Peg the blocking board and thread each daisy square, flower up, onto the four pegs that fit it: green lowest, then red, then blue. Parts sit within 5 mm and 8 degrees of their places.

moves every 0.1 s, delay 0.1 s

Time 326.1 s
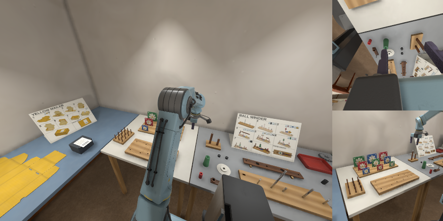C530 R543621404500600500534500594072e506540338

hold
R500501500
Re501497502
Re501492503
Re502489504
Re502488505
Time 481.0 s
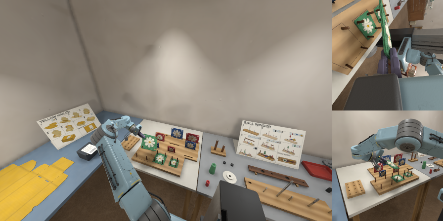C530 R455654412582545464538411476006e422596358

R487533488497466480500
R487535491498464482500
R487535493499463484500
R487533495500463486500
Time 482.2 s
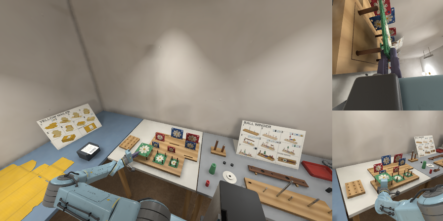C530 R443685405577500564500400501006e389631314

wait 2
R499500500
R499501501501500501500
R499503501
R499505501
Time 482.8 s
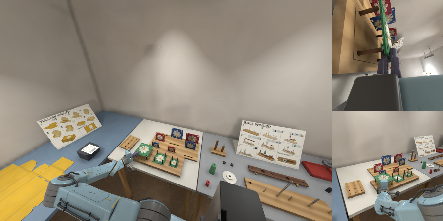C530 R443685406577500564501400500006e389631314

R499506500
R500506500
R501506500
R500506500
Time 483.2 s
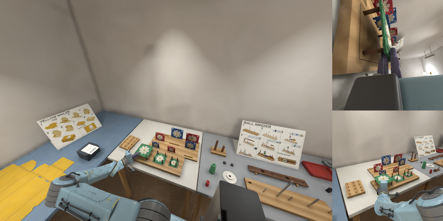C530 R443688406577500564501400500006e389633315

R500505500
R500505500
R500506500
R500506500
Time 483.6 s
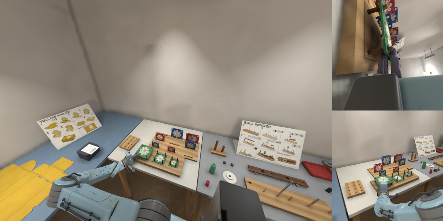C530 R443690406577500564501400500006e389635315

R500505500
R500505500
R500506500
R500505500
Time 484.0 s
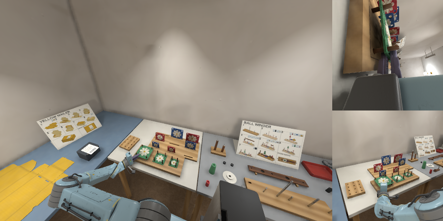C530 R443692406577500564501400500006e390637315

hold
hold
R500500500500500500524
hold
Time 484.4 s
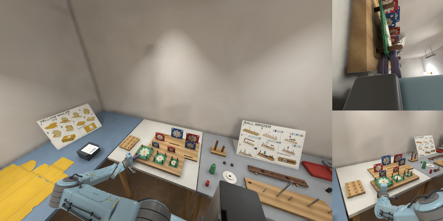C530 R443693406577500564501400500006e390638316

hold
hold
hold
hold
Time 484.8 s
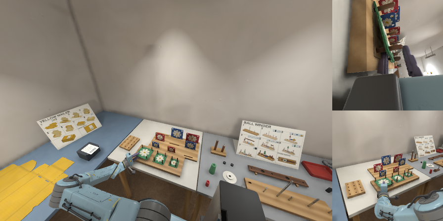C530 R443693406577500564501400500030e390638316

hold
R498499499
R496499497
R493499494
R491500492
R489499491
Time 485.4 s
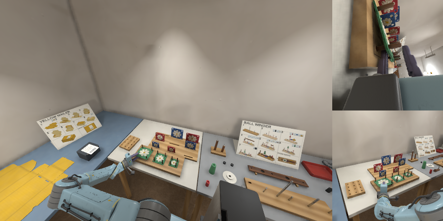C530 R441693404577500564501400500030e389637314

R490497491
R496493490502506502500
R504489488504513504500
R511486488506519505500
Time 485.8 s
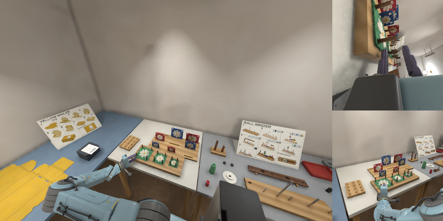C530 R438692400579501562502400499030e388634312

R518484487508524507500
R523483488509528509500
R527483489510532510500
R529485491510533512500
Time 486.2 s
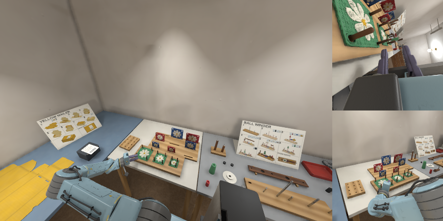C530 R445685395595505532510402485030e391626321

R531487494512534514500
R533488498513534515500
R534490503514534516500
R535492506515533517500
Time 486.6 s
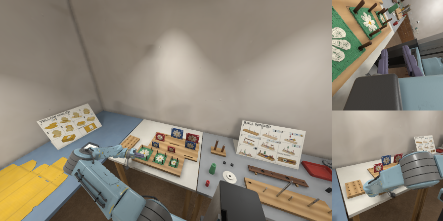C530 R458679392596523485516409462030e400614339

R536494509516532517500
R536496513518530517500
R536498517519529518500
R535499519521527518500
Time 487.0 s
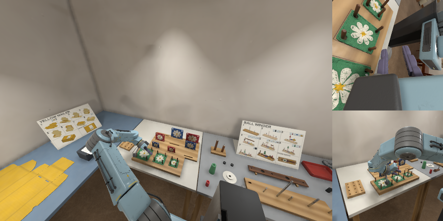C530 R473677396571553454513426434030e419601357

R535500522523526517500
R534501524523524516500
R535501527524523516500
R534501527524520514500
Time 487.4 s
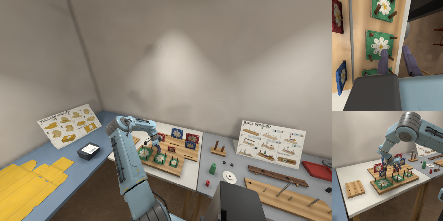C530 R488677405534583456497454411030e440589368

R531502526523517512500
R529503525521515510500
R527504523519513508500
R521505520517510506500
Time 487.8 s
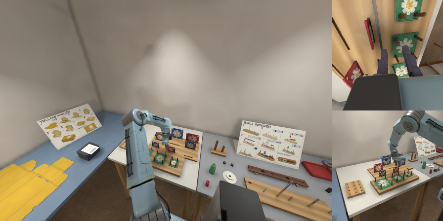C530 R502678417508598481477483404030e459582373

R516506515513507504500
R509508508507504502500
R502510502
R499508500
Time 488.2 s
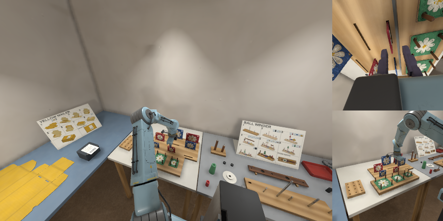C530 R510680424500600500466500406030e468580375

hold
hold
hold
hold
R500508500
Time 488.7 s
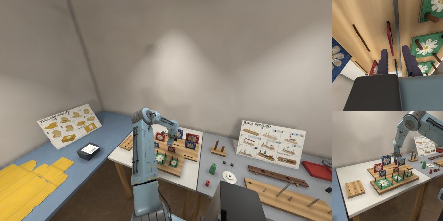C530 R510682424500600500466500406030e468581375

R500515499
R499516497
R499511495
R499506497
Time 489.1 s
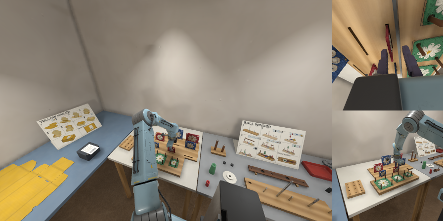C530 R509688423500600500466500406030e468584376

R500502499
hold
R500500500
R500500501501501500470
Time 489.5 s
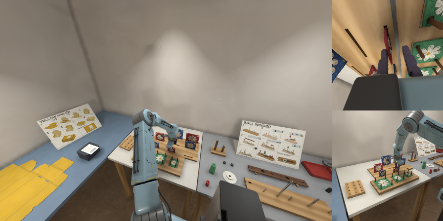C530 R509689422500600500466500406030e468585377

hold
R500500500500500500500
hold
hold
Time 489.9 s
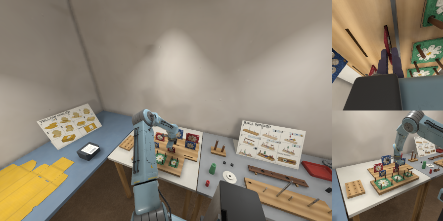C530 R509689422500600500466500406007e468585377

hold
R500499500
R500496500
R500492500
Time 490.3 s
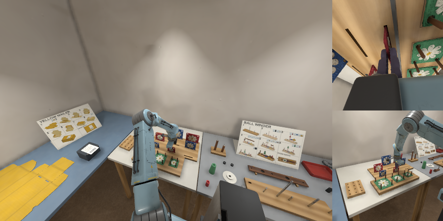C530 R509688422500600500466500406006e468585377

R500486500
R501482500500499500500
R502483498502493497500
R504486497505485494500
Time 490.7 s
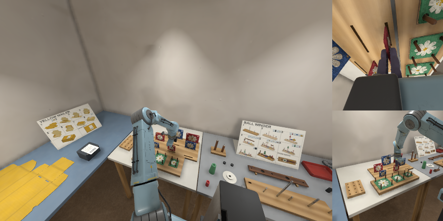C530 R510682422500600501468501405006e468581375

R506488495507479491500
R508490493507475488500
R509492492507471485500
R509493491507469483500
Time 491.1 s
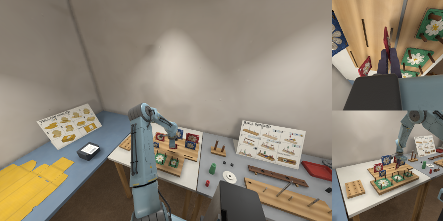C530 R513677420513598514502513401006e467572370

R509494490506471482500
R508495490505473481500
R507496490504474479500
R507496489505474478500e516489493
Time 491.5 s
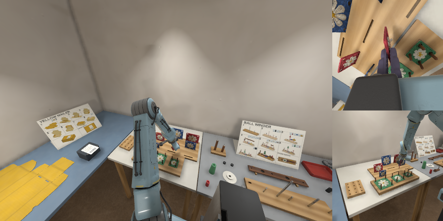C530 R516675415530590531549514414006e474562364

R505497489505475478500e507496497
R504498489506475477500e497503502
R503499488506476475500
R502499487506477474500e473520512
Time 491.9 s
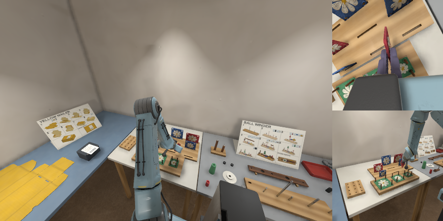C530 R519674410543574552579497439006e477560362

R501500486506477474500e458533516
R499501486506478473500e455542518
R498501486505480471500e461548518
R498502485504481468500
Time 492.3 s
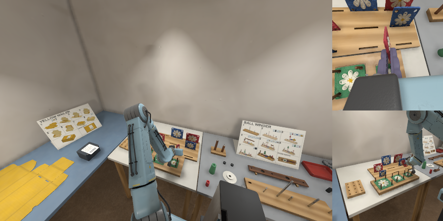C530 R519674404546551573588466468006e463572368

R496504485503482466500
R495505484502484465500
R494506484501485463500
R493507484500487464500
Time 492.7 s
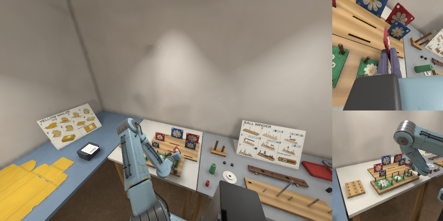C530 R517675397545526586566426488006e446598374

R493509484499489465500
R493509485499492468500
R493509486499493471500e475562479
R494509488499494476500e484551481
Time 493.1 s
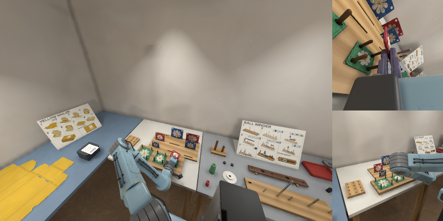C530 R513679390538507592523403497006e430631369

R496510492499496481500e490540483
R498508496500498489500e495525489
R500506499500499496500
R501504500
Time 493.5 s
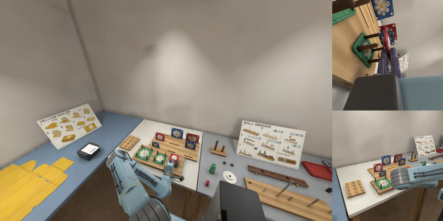C530 R511683387534499594500400499006e425648363

R500502500
hold
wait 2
R500501500
R500503500
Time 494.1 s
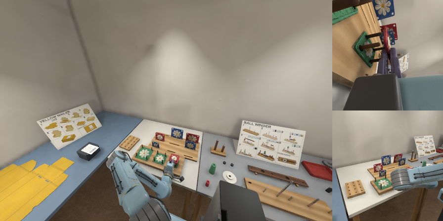C530 R511684387534499594500400499006e425649362

R500505500500500501500
R500506500
R500506500
R500505500
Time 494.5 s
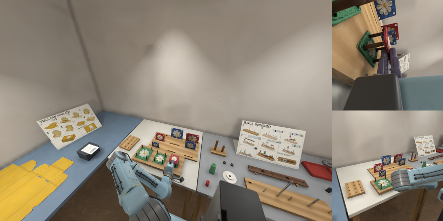C530 R511686387534500594501400499006e425651362

R500505500
R500506500
R500506500
R500505500
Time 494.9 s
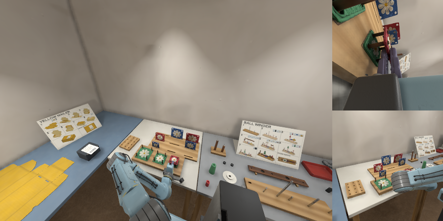C530 R511688387534500594501400499006e425653361

R500505500e503501502
R500506500
R500506500
hold
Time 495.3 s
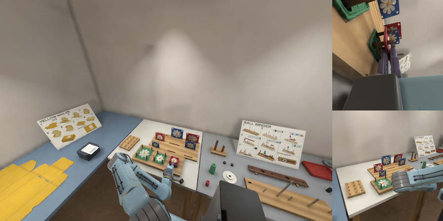C530 R511691387534500594501400499006e426653362

hold
hold
R500500500500500500524
hold
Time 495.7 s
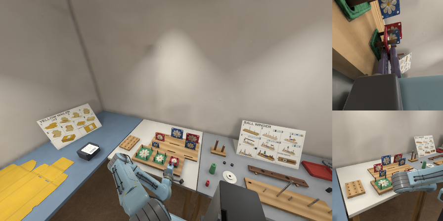C530 R511691387534500594501400499006e426654362

hold
hold
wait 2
R499500499
R499499496
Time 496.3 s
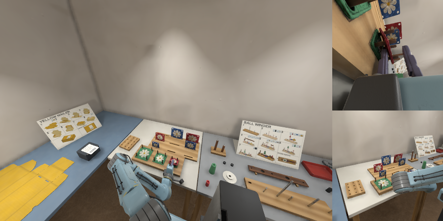C530 R511691387534500594501400499030e426654362

R498499493
R496499491
R495499488
R495498486
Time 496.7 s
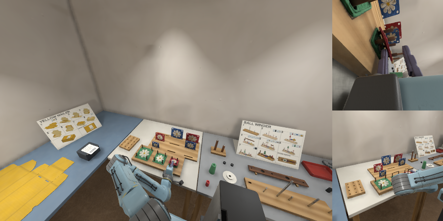C530 R510691385534500594501400499030e424656359

R494490489503502503500e491496493
R492478495509505510500e489476500
R491471504513507518500e491456507
R492472514514508524500e498437516
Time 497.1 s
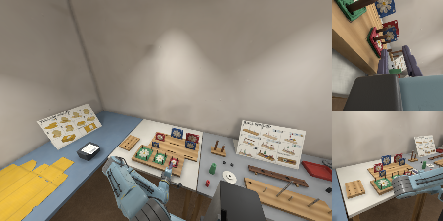C530 R508686380537496593508401493030e419653357

R495476524511509530500e503425516
R497480531506508535500e504423508
R496484533501506536500e504426500
R496488533497505536500e509429497
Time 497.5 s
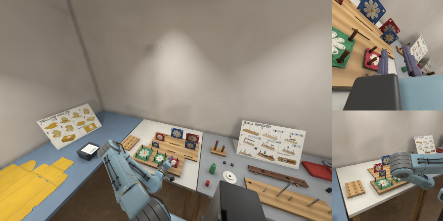C530 R505675389549502587548416475030e419623362

R496490534495505535500e515432496
R496492533494505534500e519438495
R494494533494506533500e529438497
R493495535493509534500e547433499
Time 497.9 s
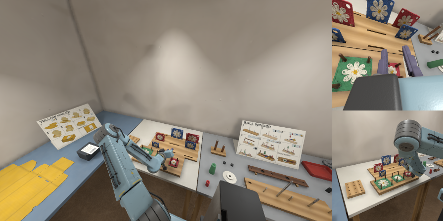C530 R503671404547533582582450473030e425594360

R492495539492511535500e560434500
R492496538492513533500e560448499
R491497536492516531500e557463500
R490498534492518529500
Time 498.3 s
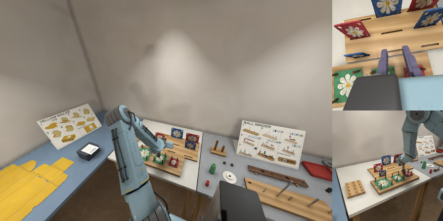C530 R500669421534562570592493461030e448568360

R489498535491520529500
R488500535491523528500
R487501535492526528500
R486503533491528526500
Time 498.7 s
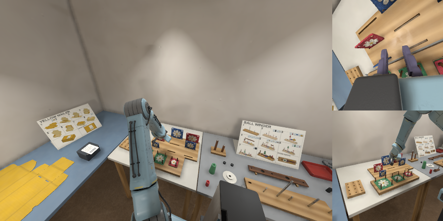C530 R495668436522582553571523434030e468562363

R487503531490530524500
R486505527490531520500
R487505525489533517500
R487505522488532514500
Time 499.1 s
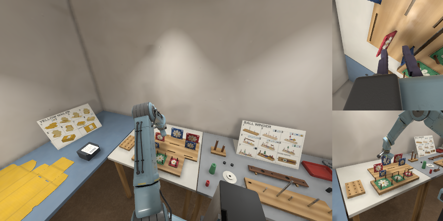C530 R489669450510594534525530408030e471571370

R489505518488530511500
R490505513490526508500
R492507510492521506500
R495508506495512504500
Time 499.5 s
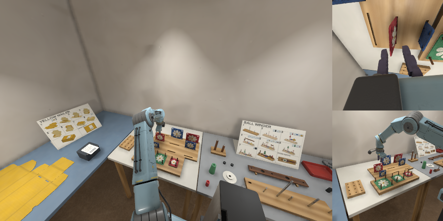C530 R484671458505599513477514404030e468588378

R499510503498505501500
R500507501
R500504500
hold
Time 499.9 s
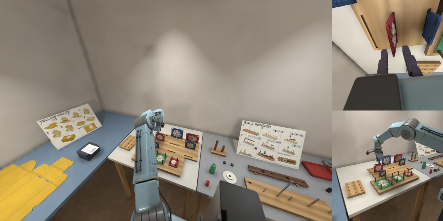C530 R483675460503600508465509407030e468595381

hold
hold
R500507501500499501500
R500515500
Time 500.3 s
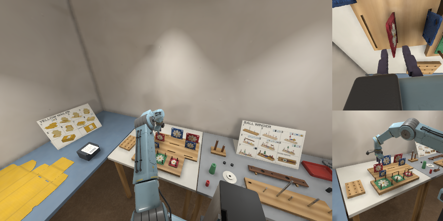C530 R483675460503600509466509407030e468595381

R499517499
R498513497
R497509493
R497505491
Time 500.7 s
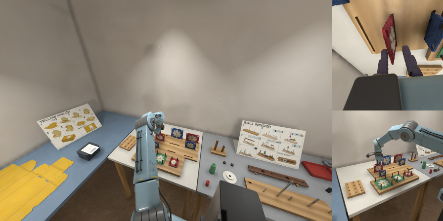C530 R483682459502600508466509406030e468598381

R496502490
R497502491
R498501495
hold
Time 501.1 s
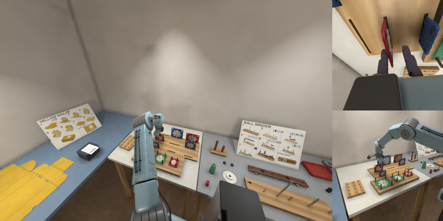C530 R481683455502600509466509406030e466595380

hold
R500500500500500500470
hold
hold
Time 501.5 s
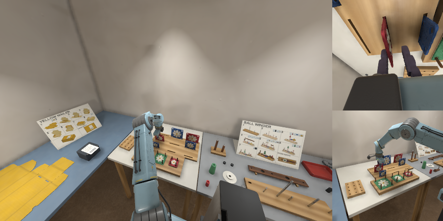C530 R481683455502600509466509406025e466594380

hold
hold
hold
hold
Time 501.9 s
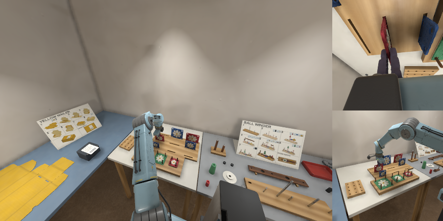C530 R481683455502600509466509406006e466594380

R500496500
R500492499
R500486499
R500482499500498499500
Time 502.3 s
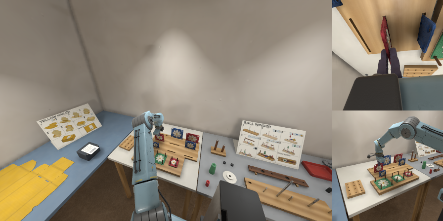C530 R481681454502600509466509406006e466593379

R501480498503490497500
R502482497506481495500
R503483496508474493500
R503484494510468491500
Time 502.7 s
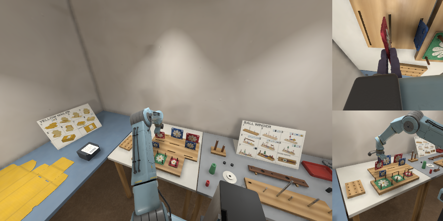C530 R482673453505599516487516402006e465585376

R504486491511466488500e508465483
R504487489512467486500
R504489486513468485500
R503490482514468483500
